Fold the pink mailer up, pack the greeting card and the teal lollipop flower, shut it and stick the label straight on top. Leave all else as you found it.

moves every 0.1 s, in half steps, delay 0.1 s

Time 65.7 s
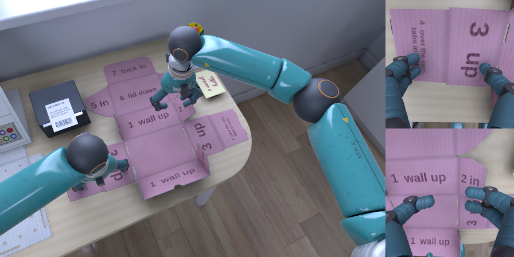C562 R505670357494600498592507539043t500469630i512529630m488529631e577618331 L460683307491599514592503539094t500557645i512446647m488445646e415620245

R545528534487500532500 Lt500500501
R539538525487500534500 Lt500500501
R521536513487500532500 Lm500507502
R502528504487500529500
R484518497493500516500
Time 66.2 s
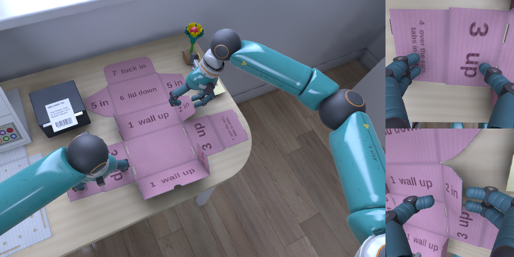C562 R513677363465593487586537536043t500469630i512530630m488530631e596627332 L460683307491599514592503539094t500556645i512446647m488445646e415620245

R472508493498500502500
R464494487504500488500
R459486486509500478500
R453486484511500474500
R451494484511500472500
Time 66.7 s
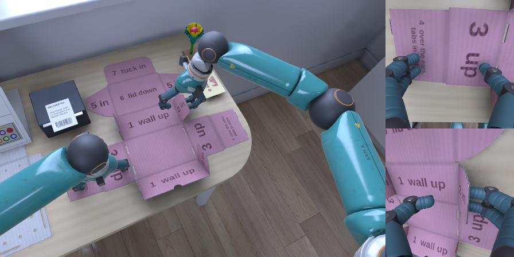C562 R505677359471595489588531537044t500469630i512530630m488530631e591627332 L460683307491599514592503539094t500556645i512446647m488445647e415620245

R449508484511500470500 Lm500508502
R449520484511500470500
R456530488511500472500
R466534491509500476500
R476536493507500484500
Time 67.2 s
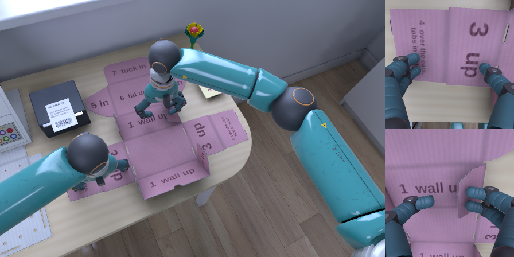C562 R494681355498600499592502538044t500469630i512530630m488530631e566622328 L460683307491599514592503539094t500556645i512446647m488445647e415620245

R482532497506500490500
R490522500
R496510500500500498500 Lt500500501
hold
hold
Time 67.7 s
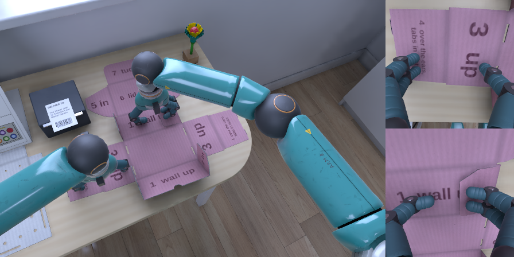C562 R491685354505600502592495538044t500469630i512530630m488531630e557623324 L460683307491599514592503539094t500556646i512446647m488445647e415620245

R506486506496500506500t500506500i500495501m500495501
R516466509494500512500m500495500
R535458519495500514500i500495500m500495500
R547466524494500512500t500503500i500495500m500495500
R547496534504500504500i500495500m500495500
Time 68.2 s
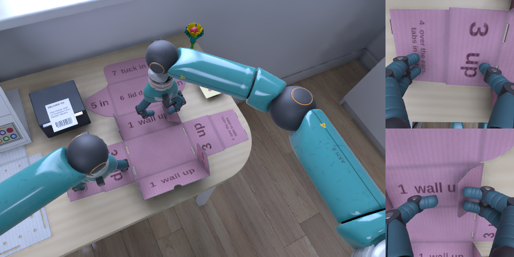C562 R496678356497600500592503538034t500475630i512525631m488526631e565621328 L460683307491599514592503538094t500556646i512446647m488445647e415620245

R539520539512500496500t500502500i500495500m500495500
R523522529510500496500t500502500i500495500m500495500 Lm500508501
R511510514t500503500i500495500m500495500
R506504506t500503499i500495500m500495500
R504502506t500504499i500495500m500495500
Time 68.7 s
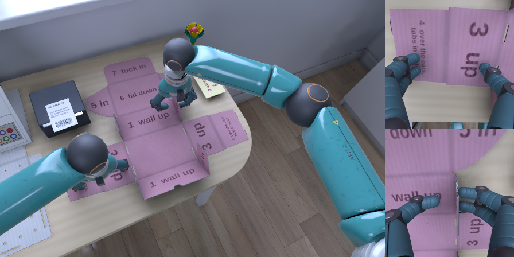C562 R504680362497600506592500538024t500478630i512518631m488519631e574621331 L460683307491599514592503538094t500556646i512446647m488445646e415620245

R504504504t500504500i500495500m500495500 Lt500499500
R504504504t500504500i500495500m500495500
R504502506t500504500i500495500m500495500
R504502506t500504500i500495500m500495500
R504502504t500504500i500495500m500495500 Lm500508502
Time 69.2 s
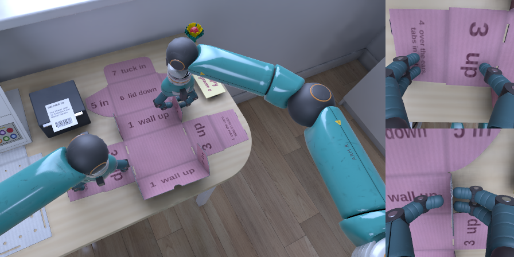C562 R506680363497600506592500538012t500483630i512512631m488512631e576621331 L460683307491599514592503538094t500556645i512446647m488445646e415620245

R504502504t500504500i500495500m500495500
R504496500502500500500t500505500i500495500m500495500
R504490494504500502500t500505500i500496500m500496500
R503484486508500504500t500505500m500497500
R507482480510500506500t500501499i500499499m500499499
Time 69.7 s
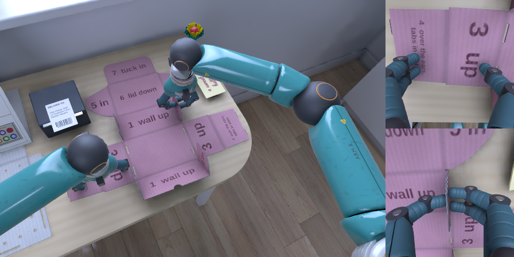C562 R507678362496600508592500538000t500489630i512506631m488506631e578621332 L460683307491599514592503538094t500556645i512446647m488445646e415620245

R509482474512500506500t500502497i500497498m500497498
R513486468514500505500t500504495i500495496m500495496
R513490466516500505500t500506496 Lt500500501
R515496463518500507500i500495497m500495497
R515502463522500509500 Lm500509503
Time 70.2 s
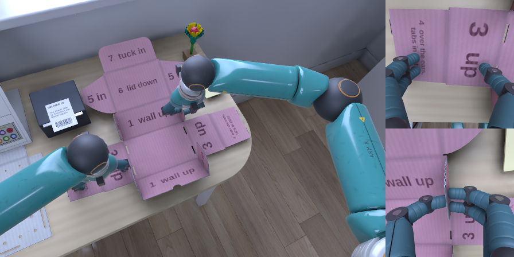C562 R510673354491597522592500538000t500490629i512505629m488505630e589618333 L460683307491599514592503538094t500556645i512446647m488445646e415620245

R513508466528500511500i500496499
R511512468528500511500
R509514472524500511500
R505514480518500507500
R504512488512500504500 Lm500508501
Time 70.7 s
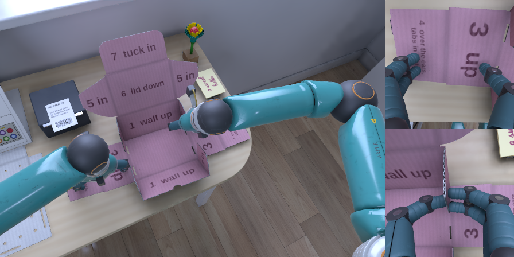C562 R514675346481587545593500538000t500490629i512504630m488505630e598619333 L460683307491599513592504538094t500556645i512446647m488445647e415620245

hold
R498504498
R498504500500498500500 Lt500499501
Re500494500
hold
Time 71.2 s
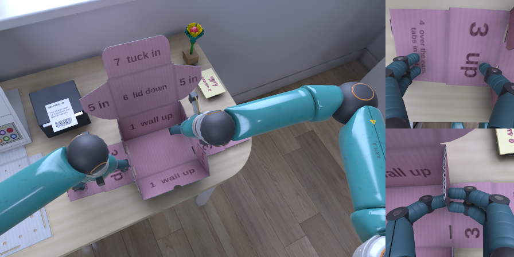C562 R514676345480585549592500538000t500490630i512505630m488504630e599620333 L460683307491599514592503538094t500556645i512446647m488445647e415620245

hold
hold
R496506502
R496510502
R498512502
R498512500
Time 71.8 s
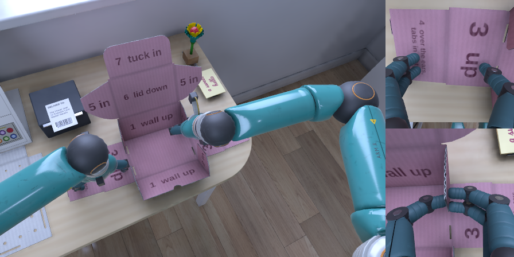C562 R514676345480585549592500538000t500490630i512505630m488504630e599620333 L460683307491599514593503538094t500556646i512446647m488445647e415620245

R498514500
R496514502
hold
hold
L496494496502508498500
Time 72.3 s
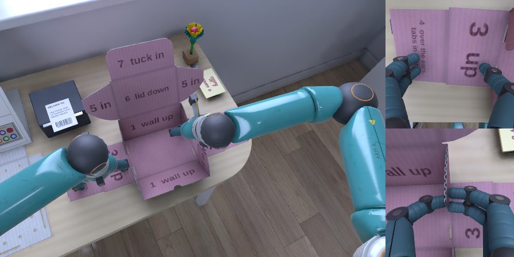C562 R514677345479585549592500538000t500490629i512505630m488504630e599620333 L460683307491599514593503538094t500556646i512446647m488445647e415620245

R498512504 L492486488506518496500
R498510502 L492476488514530491500m500503500
L492472488518542487500t500500499m500495499
L490474492521554481500m500493499
R498510502 L488482494525564479500t500501499m500494499
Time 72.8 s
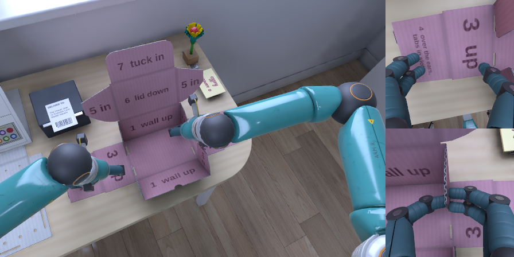C562 R514678345479585549592500538000t500490629i512505630m488505630e599621333 L459678305501597523598495517090t500555646i512446647m488451648e410617235

L488488496531566479500
R500512502 L490492498535564481500
L492498502541558482500
L496502506547554484500
R498510504 L498508510550548486500
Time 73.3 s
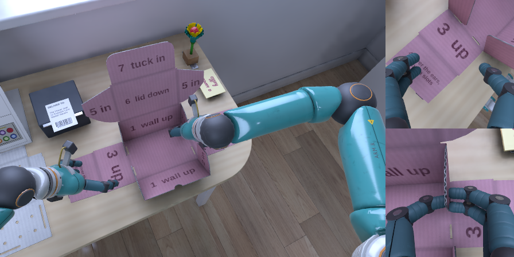C562 R514678345479585549592500538000t500490628i512505630m488505630e599621333 L457675304537584539588481457094t500556645i512446647m488445647e405617214

L500512512552542486500
R498512504 L501514514552540486500e501564476
L499512514552538488500e505586480
L498512512546532488500e511596486
L500508506526518493500e510564492
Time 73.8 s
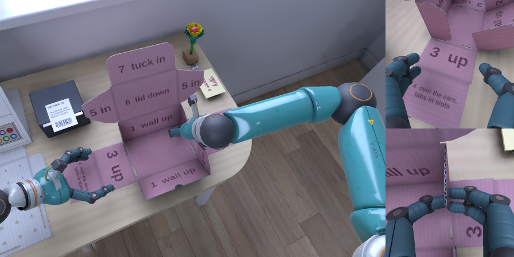C562 R514679345479585549592500538000t500490628i512505630m488505630e599621333 L458677308565555552562501421094t500556645i512446647m488445647e405630206

Le506528500
R500510504
L500502500
Lt500501500i500498500m500499500
Lt500510499i500489499m500490499
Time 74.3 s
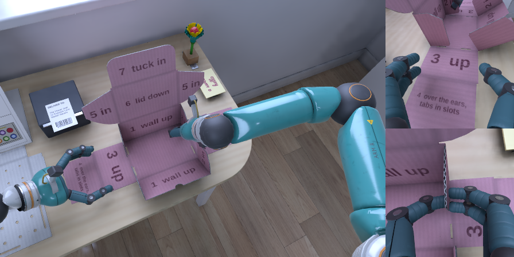C562 R514679345479585549592500539000t500490628i512505630m488505630e599621333 L458677308571547553556509417094t500556645i512446647m488445647e406639205

Lt500523495i500473494m500473494
Lt500538486i500460486m500460486
Lt500535483i500463483m500462483
Lt500524486i500475486m500475486
Lt500512491
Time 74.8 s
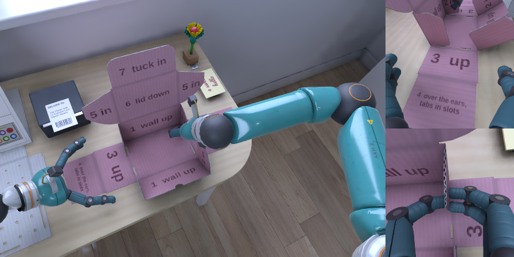C562 R514679345479585549592500539000t500490628i512505630m488505630e599621333 L458677308571547553556509417126t500590635i512409637m488409637e406639205

Lt500506495
Lt500503497
R500510504i500494498 L510504506502500500500t500496503i500506503m500505503
L539514515504496500500
R500512504 L563522524506494500500t500495504
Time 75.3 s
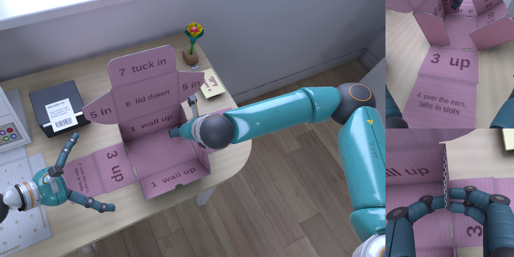C562 R514679345479585549592500539000t500490628i512505630m488505630e599621332 L459678309571547553555509417126t500601627i512399629m488399630e406639205

L569520525506496498500t500494505i500506503m500505502
L563516524504500498500m500505502e507514538
L553510522502504500500t500498501i500502501m500501500e507510540
R498510504 L543504520500508500500t500499501m500501501e509514538
L533502517496512498500m500501500e513518538
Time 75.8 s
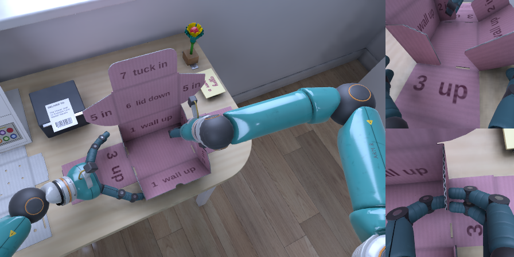C562 R514680345479585549592500538000t500490628i512505630m488505630e599621333 L475682315571544556557512418126t500593633i512408634m488408634e408644214

L527502515496516498500e513516538
L523502515496520496500
R500510502 L516502511496520496500t500499501
R500510502 L508500508i500501501
R500510502
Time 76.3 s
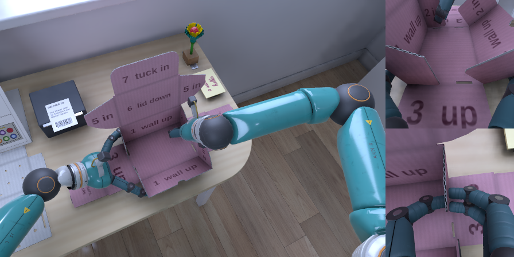C562 R514680345479585549592500538000t500490628i512505630m488505630e599622332 L482682319579543542544508410126t500594633i512407634m488410635e412649224

Lt500498501
hold
R500510502
Ri500494497m500494496 Li500500499m500507506
L498498502t500501500m500510508
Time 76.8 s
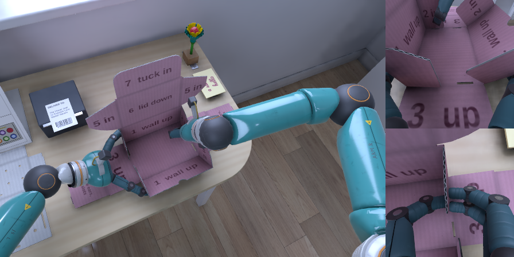C562 R514681345479585549592500538000t500490628i512505630m488505630e599622332 L483682319580543542543508410126t500593634i512407634m488410635e412650224

R498508504 L496494502498500500500i500499500
L496494502m500512508
L496494502496500498500t500497501i500500501m500501500
L496494504494498496500t500492505i500505503m500501500
R500506500 L496494504492496496500t500488507i500509504m500502500
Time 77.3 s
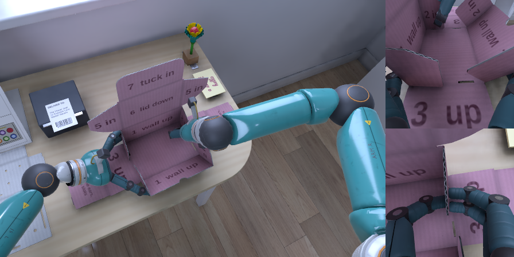C562 R514681345479585549592500538000t500490628i512504630m488505630e599622332 L482681319580544541543506410126t500594633i512407634m488420644e412649225

R502508498 L494494504490496496500t500487507i500510505m500508503
R502510494 L494496506492498496500
R502510494 L496498504494498496500t500491504i500506503m500508503
R502508496498500498500 Lt500490505i500507504m500508503
Lm500507503
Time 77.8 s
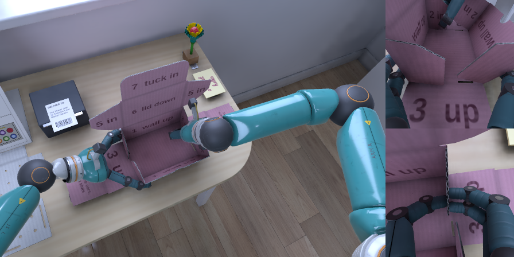C562 R514681344479585549592501538000t500490629i512505630m488504630e599623332 L481680320581544540545498411126t500582640i512418640m488426645e412648226

R500508498 Lt500493504i500505503m500506503
R500500500500500500500 L500500500500500500500t500488506i500510505m500513504
Lt500487506i500510505m500514503
Lt500487506i500510505m500514502
Lt500487505i500510505m500515501
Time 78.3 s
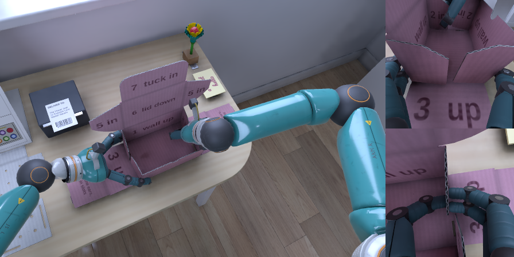C562 R515681344479585549593501538000t500490629i512505630m488504630e599623332 L481680320581544540545498411125t500573645i512428646m488433648e412648226

Lt500489503
Lm500514501
R500502498 L502500502
R502506496498498498500 L502500504500498500500
R504506492 L500500506
R504508490 L500500508
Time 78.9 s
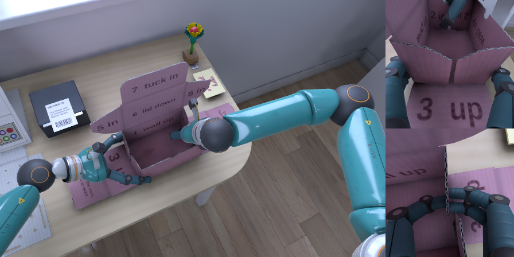C562 R515681344479585549592501538000t500490629i512505630m488504630e599623332 L481680320581544540545498411121t500572646i512433649m488435647e412648226

R504510488500500498500 L498500510498498500500
R504510488 L498500510
R502510488 L498502510
R502510490 Lt500488504i500502500m500510502
hold
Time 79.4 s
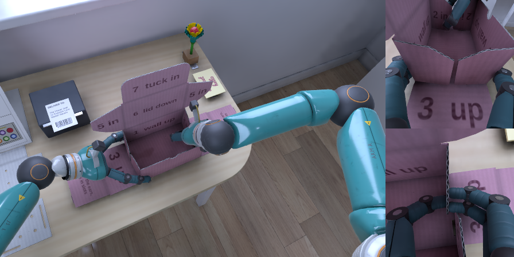C562 R515682343480585549593500538000t500490629i512505631m488504630e599623332 L480680321581544539544497410121t500574645i512435650m488437647e413648227

Ri500493496
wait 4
L500504506
hold
hold
hold
